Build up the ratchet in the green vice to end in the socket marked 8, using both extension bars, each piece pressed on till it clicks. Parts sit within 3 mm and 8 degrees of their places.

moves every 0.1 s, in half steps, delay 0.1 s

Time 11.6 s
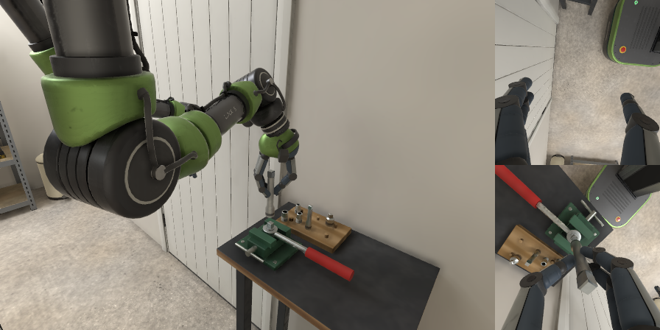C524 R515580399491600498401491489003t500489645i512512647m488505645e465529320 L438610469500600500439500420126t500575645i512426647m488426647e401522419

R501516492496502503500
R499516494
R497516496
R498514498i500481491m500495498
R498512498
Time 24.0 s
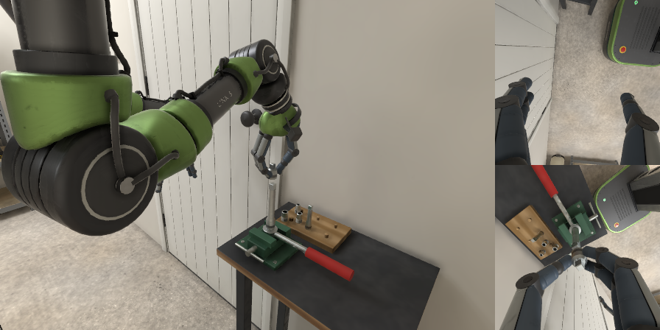C524 R515565397493600507408497461013t500485645i512516646m488514647e461528313 L439610469500600500439500420126t500575645i512426647m488426647e401521419

R502510498498502500500
R504520497498504498500
R504524499
R500520500
R498516498
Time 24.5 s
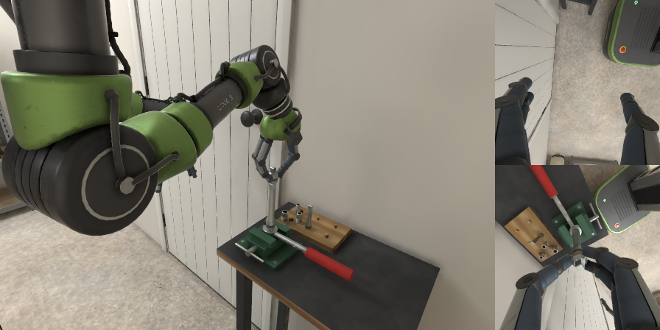C524 R516568397494600506407496463013t500485645i512516646m488514647e461528313 L438610469500600500439500420126t500575645i512426647m488426647e401522419

R497512496
R499508496
hold
hold
hold
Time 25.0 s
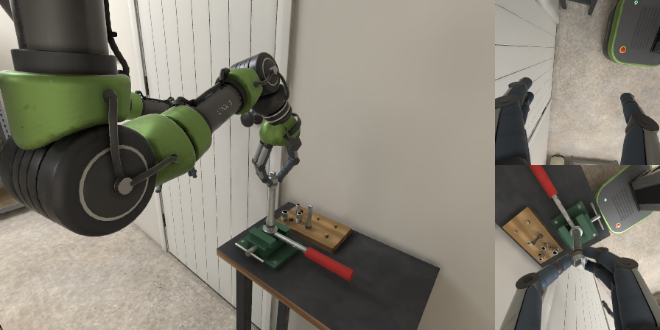C524 R516570397494600506407497463013t500485645i512516646m488514647e460528313 L438610469500600500439500420126t500575645i512426647m488426647e401521419

R500510498t500518492i500484493m500484493
R500520498t500528485i500475488m500475488
R500526498t500532481i500472485m500471485
R499528496
R499532496t500532481i500472486
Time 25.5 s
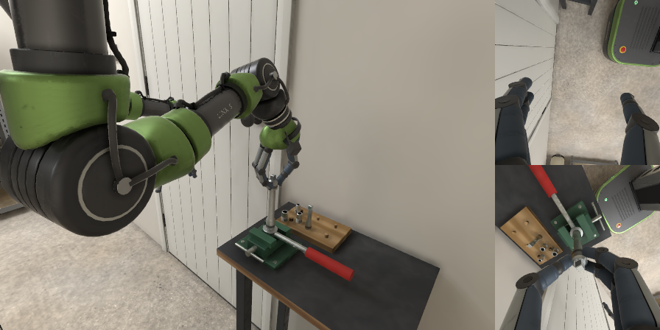C524 R516573397494600507407497463011t500486644i512515646m488513646e460528312 L438610469500600500439500420126t500575645i512426647m488426647e401521419

R499542496t500532480i500473487m500473486
R499540496
hold
hold
R497534492
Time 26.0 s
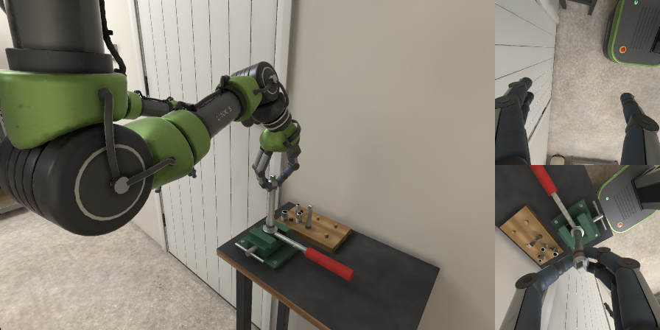C524 R516574398495600507407498463010t500488642i512517645m488512645e461528313 L438610469500600500439500420126t500575645i512426647m488426647e401521420

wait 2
R497514492
R497498492
R497492492
R497490492
R497490492
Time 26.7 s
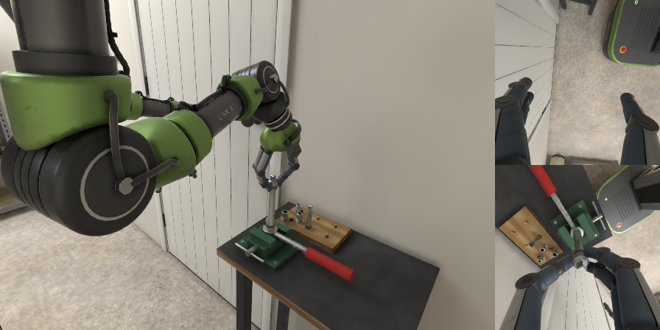C524 R516574398494600506407496463010t500488642i512517646m488512645e461529313 L439610469500600500439500420126t500575645i512426647m488426647e401522419

R497490492
hold
hold
hold
R499496496t500517492i500485494m500486494
R500502498t500499500i500499500m500499500
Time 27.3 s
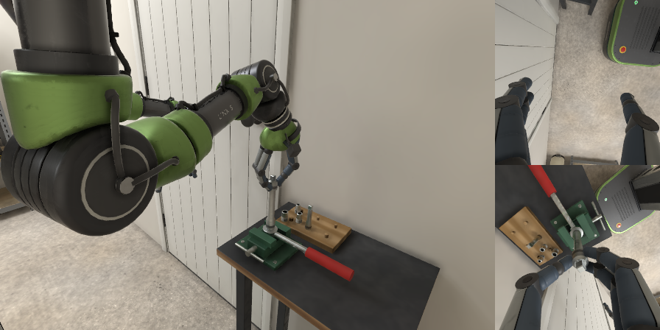C524 R516574398494600506407496463010t500487643i512516646m488512646e460528312 L439610469500600500439500420126t500575645i512426647m488426647e400522419

Rt500499500i500501500m500501500
Rt500498500i500503500m500503500
Rt500498500i500503500m500504500
Rt500495500i500504500m500509500
Rt500493501m500509500
